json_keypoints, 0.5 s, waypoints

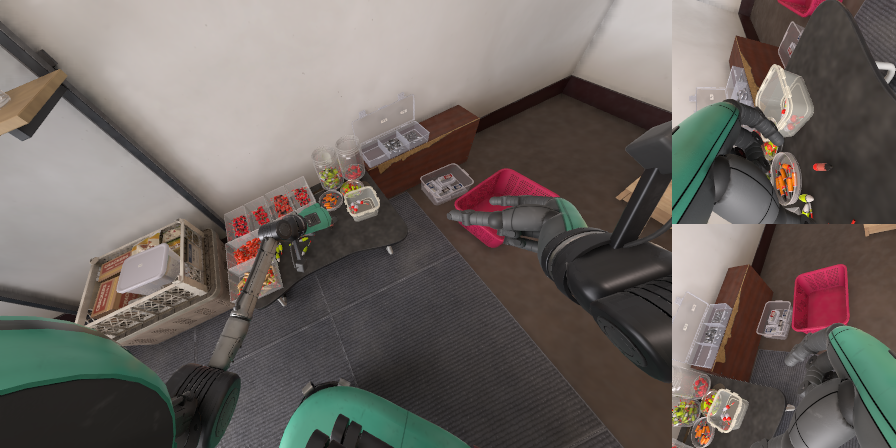R 544 -18 396, 38 78 -50, 71 -59 -38, 55, tips 15 -1 124, 15 94 125, 6 44 75, -10 40 67, -21 39 59. L 598 364 108, 35 36 -87, -72 69 0, 52, tips 15 1 125, 15 -87 123, 6 -44 74, -10 -40 67, -21 -39 59. Camera 295 40 711, 43 38 -82, 37 -90 -22
{"right": {"points": [498.9, -111.2, 455.4, 517.6, 4.5, 409.9, 571.1, -39.8, 381.3], "thumb": [15.3, -1.2, 124.3], "index": [14.9, 93.8, 125.1], "middle": [6.5, 43.9, 74.9], "ring": [-9.6, 39.7, 66.6], "little": [-21.4, 39.4, 59.2]}, "left": {"points": [556.7, 320.9, 211.5, 572.3, 389.0, 107.5, 624.1, 339.4, 107.6], "thumb": [15.4, 1.1, 124.6], "index": [15.5, -87.4, 122.9], "middle": [6.2, -43.8, 74.3], "ring": [-9.6, -39.9, 66.5], "little": [-21.4, -39.4, 59.2]}}

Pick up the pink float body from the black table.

{"right": {"points": [498.7, -111.2, 455.5, 528.8, -4.9, 403.9, 559.6, -30.3, 387.5], "thumb": [15.3, 21.0, 124.4], "index": [15.0, 69.4, 125.2], "middle": [6.2, 43.7, 74.9], "ring": [-9.7, 39.8, 66.6], "little": [-21.2, 39.4, 59.2]}, "left": {"points": [573.6, 326.4, 172.0, 599.4, 384.8, 68.1, 631.1, 354.4, 68.1], "thumb": [16.7, -19.6, 106.4], "index": [17.3, -67.8, 108.1], "middle": [6.2, -43.7, 74.9], "ring": [-9.7, -40.0, 66.5], "little": [-21.2, -39.4, 59.2]}}
